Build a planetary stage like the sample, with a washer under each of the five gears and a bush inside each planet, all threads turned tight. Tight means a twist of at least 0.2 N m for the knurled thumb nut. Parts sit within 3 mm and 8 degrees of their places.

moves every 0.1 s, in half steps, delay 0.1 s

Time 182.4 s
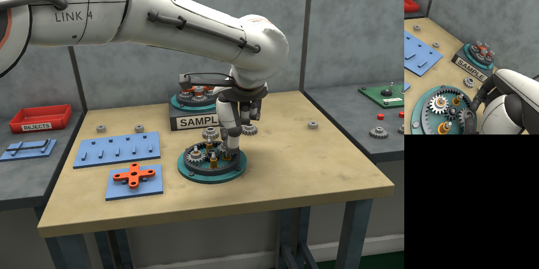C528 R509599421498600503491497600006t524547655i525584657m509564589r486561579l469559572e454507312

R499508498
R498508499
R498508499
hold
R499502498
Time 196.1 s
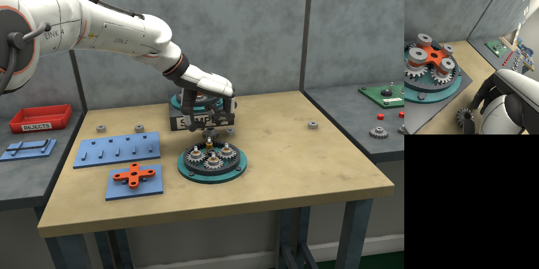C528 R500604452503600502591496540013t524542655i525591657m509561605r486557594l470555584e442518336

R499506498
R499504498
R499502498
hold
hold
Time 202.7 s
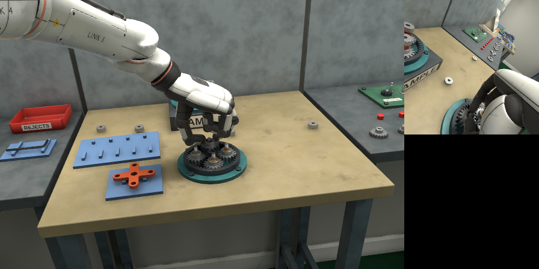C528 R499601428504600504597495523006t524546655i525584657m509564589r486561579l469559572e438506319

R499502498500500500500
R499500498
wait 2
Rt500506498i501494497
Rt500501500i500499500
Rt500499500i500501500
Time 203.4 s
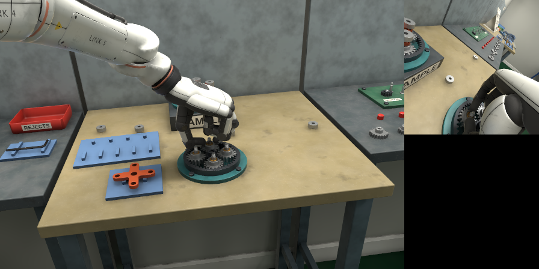C528 R499603428504600504597495523006t524546655i525584657m509564589r486561579l469559572e438506319

R499500498t500498500i500502500
Rt500497500i500503500
Rt500496500i499503500
Rt500493500i499508500m500499505r500499502l501498503
Rt499489500i498512499m500499508r500499505l501496504
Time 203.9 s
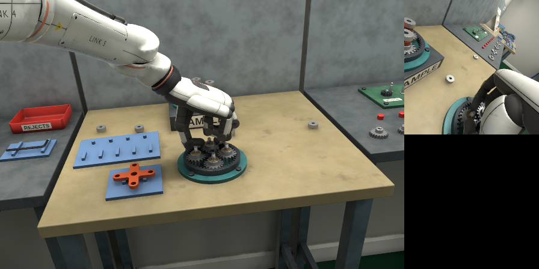C528 R499603428504600504597495523011t524543655i525587657m509564589r486561579l469559572e438506319

Rt500493500i499510499m500500508r500496507l501498507
Rm500500508r500498508l500499505
Rm500499507r500500506l500500503
Rm500499506r500501505l500500502
R499490498r500500503l501500502
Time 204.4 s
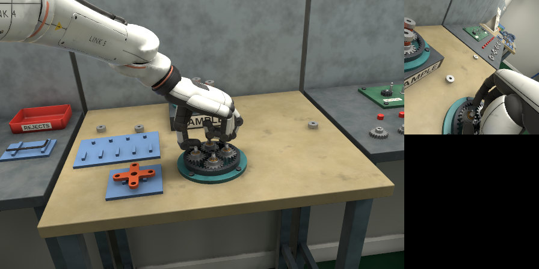C528 R499603428504600504597495523025t524535655i524598656m509562602r486557589l469556580e438506319

R498470499m500500502r500500503l501500502
R487458491500492500500r500499502l501500502
R464462475500480500500l500500503
R444476462498472501500
R434488456498468501500
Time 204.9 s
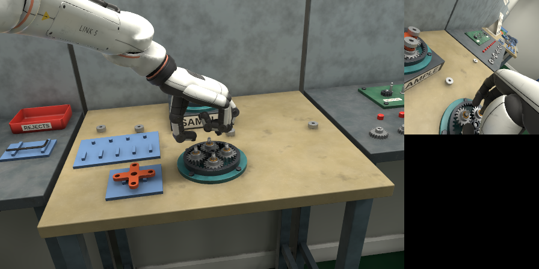C528 R495596426504600504595495530025t524535655i524599656m509562605r486557593l470556583e436503313

R430498455498466501500
R430502455498466501500
R431504455499468502500
R429504453499468502500
R431506455497468503500
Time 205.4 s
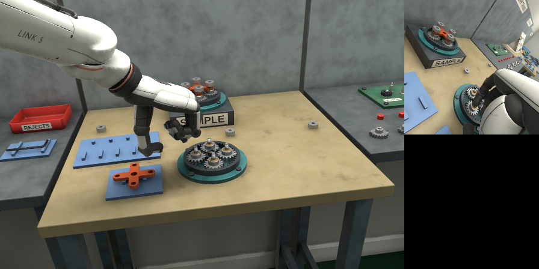C528 R474596413504600504580495560025t524535655i524599656m509562605r486557593l469556585e428497289

R432512457497466503500
R439518461499468502500
R457522472499476502500
R475522484499484502500
R490514494
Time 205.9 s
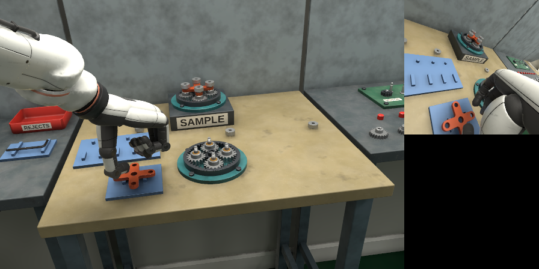C528 R460599403503600503561495579025t524535655i524599656m509562605r486557593l469556585e426497278

hold
hold
hold
R499500498
R500500500
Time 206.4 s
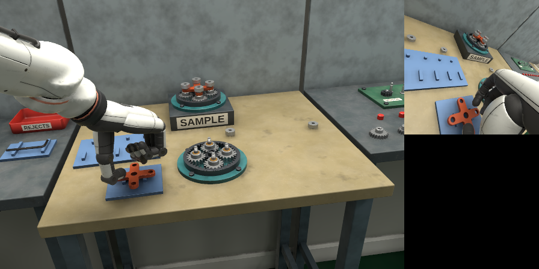C528 R458601403502600503559496581025t524535655i524599656m509562605r486557593l469556585e426497278

R499504502
R498508507
R498508507498500501500
R499508502
R500508500
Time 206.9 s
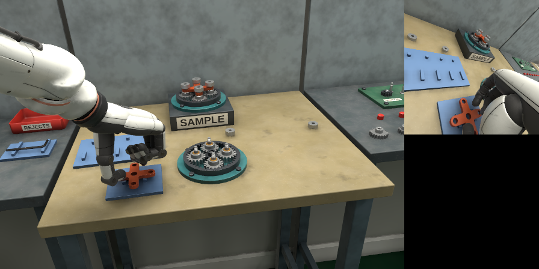C528 R458603404502600502559497581025t524535655i524599656m509562605r486557593l469556585e426497280

R500510500
R500510500
R499506498
R499502498
hold
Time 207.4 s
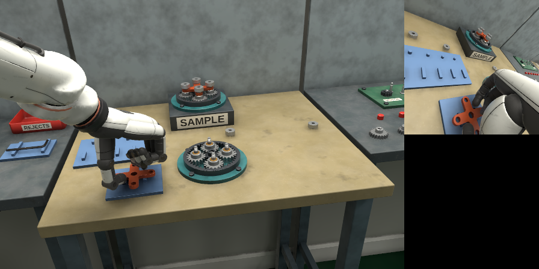C528 R458605404502600502559497581025t524535655i524599656m509562605r486557593l469556585e427497281

R502500499
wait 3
Rt500504500i500497500
Rt500506500i500495500
hold
Ri501495500
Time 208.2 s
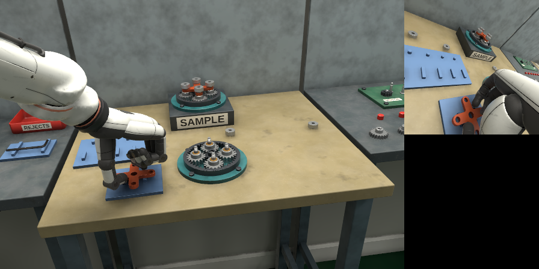C528 R458606404502600502559497581020t524538655i524596656m509562605r486557593l469556585e427497281

Rt500497500i501495500
Ri500499499
Rt500502498i500497498m500500498r500500498l501500498
Rt501509497i501493497m500499495r500500496l501501496
Rt501511497i502491497r500500496
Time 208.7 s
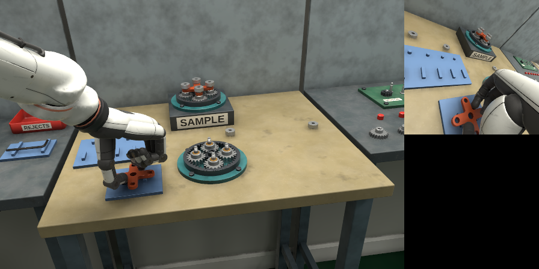C528 R458606404502600502559497581018t524538654i524592656m509562604r486557592l470556583e427497281

Rm500500495r500500496l501501496
R502496499m500500495r500500496l501501497
R506478500r500500496l501501497
R516460506t500508497i501491497m500500496r500501496l500501497
R544454517t500507498i500492497m500500496r500501496l500500497
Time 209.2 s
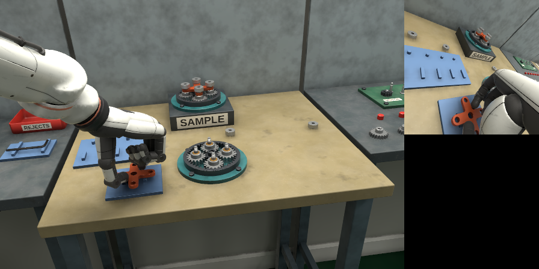C528 R459603404502600502559497581017t524539655i525593657m509561596r486557586l470558578e426497280

R570460526500502500500t500506498i500493497m500500496r499501496l500501497
R583470531t500507498i501492497m500501496r499501496l500501497
R588476532502502499500t501508497l500501497
R591478531t501509497i502491496m500502498r500502498
R592480533t501510496m500502498
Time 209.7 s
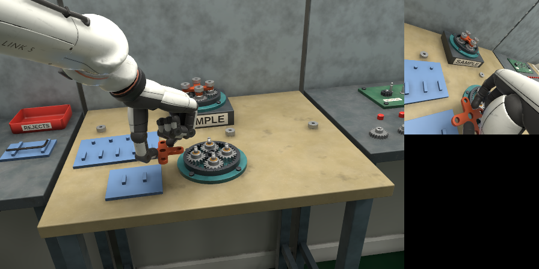C528 R476595411501600502560498580018t524538655i524592657m509562591r486558581l469559573e429497288

R588488532501502498500r500502499
R578498528r499502499
R557512519
R529522509502502499500
R511514503
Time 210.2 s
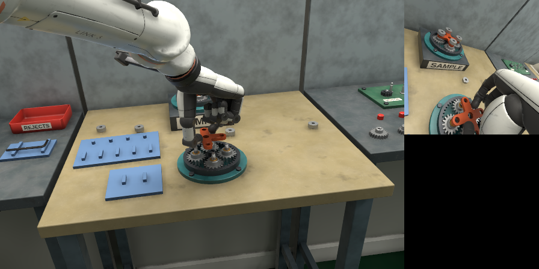C528 R498594419501600502560498580019t524539655i525592657m509564589r486561579l469559572e437500301

R502504499
hold
R499498496501500498500
R499496498
hold
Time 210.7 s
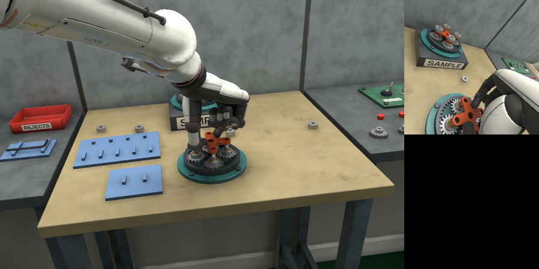C528 R500596419502600503561497579019t524539655i525592657m509564589r485561579l469559572e437500302

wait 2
R499498498
R499500498499498498500
R499504498
R500508500
R499508498
